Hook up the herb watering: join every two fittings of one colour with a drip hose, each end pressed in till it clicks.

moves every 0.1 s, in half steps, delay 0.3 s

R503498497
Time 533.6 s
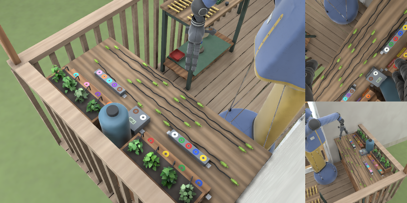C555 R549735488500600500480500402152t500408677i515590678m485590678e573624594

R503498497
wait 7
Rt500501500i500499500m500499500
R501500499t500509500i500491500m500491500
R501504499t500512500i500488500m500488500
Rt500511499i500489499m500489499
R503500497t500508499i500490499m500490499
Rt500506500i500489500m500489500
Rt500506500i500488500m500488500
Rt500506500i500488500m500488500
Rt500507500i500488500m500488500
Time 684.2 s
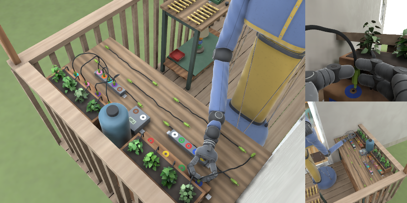C555 R557817360466502406406502534004t500485660i515508662m485515660e608798549

R506504503
R501502496
R499502493
R500506494
R501506499
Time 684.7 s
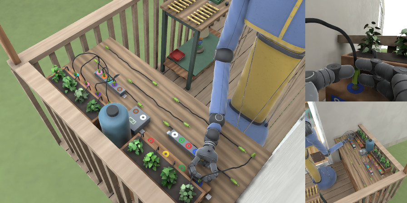C555 R559819361466494406406502534004t500485660i515508662m485515660e609798549

R504506501t500520486i500481488m500485491
Rt500522484i500480486m500483490
R503506500t500524482i500478485m500482489
R503504500500500500500t500525481i500477484m500481488
hold
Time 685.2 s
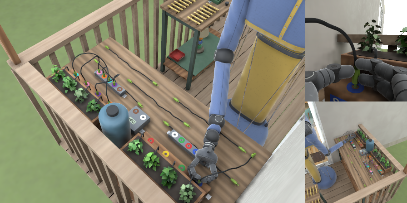C555 R558820360466493406406502534004t500485660i515508662m485515660e609797547

R503506500
R503510500504500499500
R503516500507500499500
R503522500506500497500
R504524501
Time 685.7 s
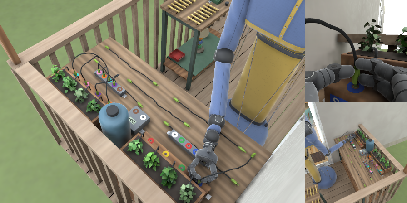C555 R558820360466493406406502534004t500485660i515508662m485515660e609797547

R504530501503500500500
R504536501503500503500
R504536504503500503500
R504534504504500501500
R503520500
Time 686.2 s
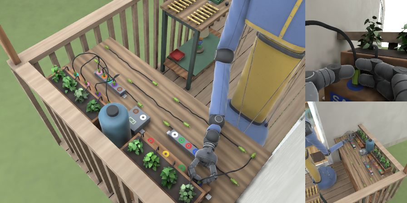C555 R558822360466496406406501534004t500485660i515508662m485515660e609797545

R503508500
R503502500e494500503
R503500500e493498501
R503498500e499498499
Re501498496
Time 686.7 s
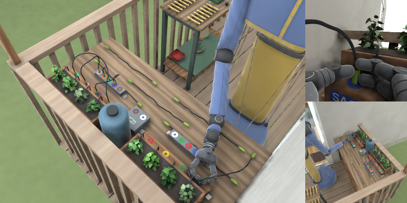C555 R558822360466497406406499534004t500485660i515508662m485515660e609797546

hold
hold
Rt500522484i500480487m500483490
Rt500510492i500494493m500493494
Rt500495497i500510497m500505498
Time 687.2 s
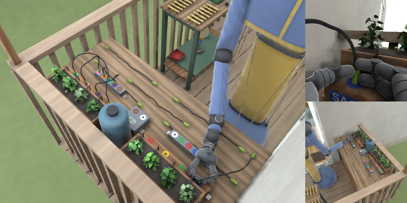C555 R558822360466497406406499534003t500485660i515508662m485515660e608797547

Rt500489500i500516499m500509500
Rt500488501i500516500m500510501
Rt500492501m500508502
Rt500498500i500503500m500506501
hold
R504496507
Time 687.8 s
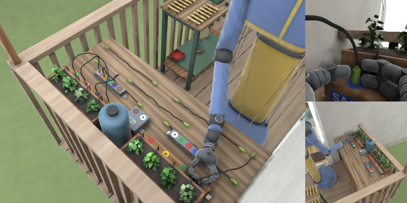C555 R558822360466497406406499534023t500476659i515521660m485522660e608797547

R508494514m500501500
R516492534
R526488561500498500500m500499500
R534484584509498497500m500497500
R540480598524498490500e511516609
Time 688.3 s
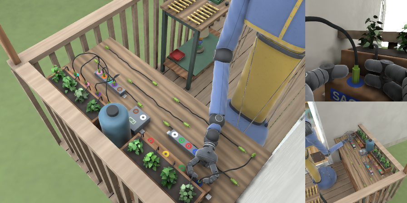C555 R559822362466497406406499534029t500474659i515524660m485527661e609798551

R541476602537500486500e511512606
R540476598543502484500e516508585
R538478594547504479500e520506564
R537478595551504478500
R537478598551506478500
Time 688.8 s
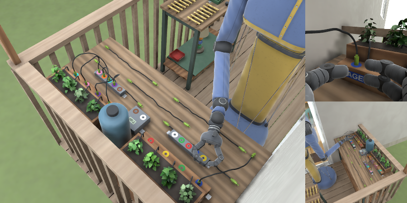C555 R568818386467519408406500534028t500474659i515524660m485525660e614803578

R533480597551506478500e515500510
R518482594553508477500e499500493
R496486588553508477500e488498473
R476492579550512474500e488500456
R458496566543520472500e492498443
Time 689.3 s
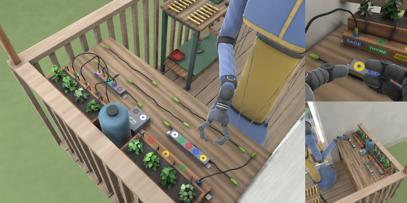C555 R577815414472563428408502538028t500474659i515524660m485524660e618803585

R453498554532530469500e489498446
R457498542519540471500e479496464
R464500535510548473500e475498483
R466500533503550477500e477498497
R466500531497552480500
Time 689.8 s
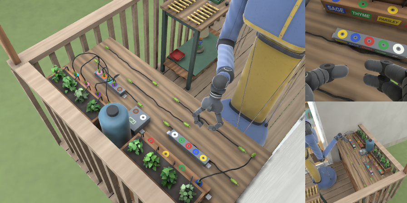C555 R569815432482588456415508552028t500474659i515524660m485524660e618803577

R470500529493552482500
R471500528493552482500
R473502529496552482500
R473504526499550482500
R474506525503550480500
